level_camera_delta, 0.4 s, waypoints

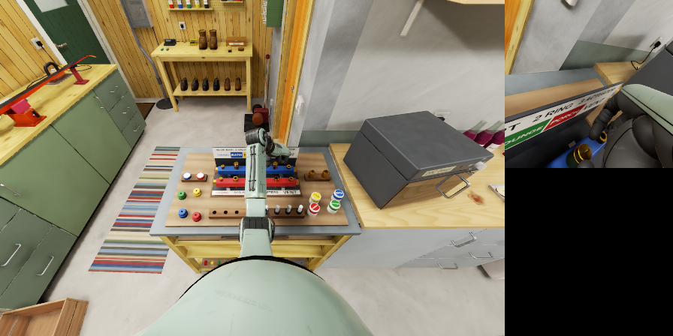R 118 686 627, 1 100 1, 88 -2 47, 18, tips 21 30 129, 24 80 130, 8 53 78, -13 51 69. Base. Head 7 49. Camera 1680, 0 75 66, 100 0 0

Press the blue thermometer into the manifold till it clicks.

R479479471500500500501t501500499i499503500m500499511r500498509 E500500
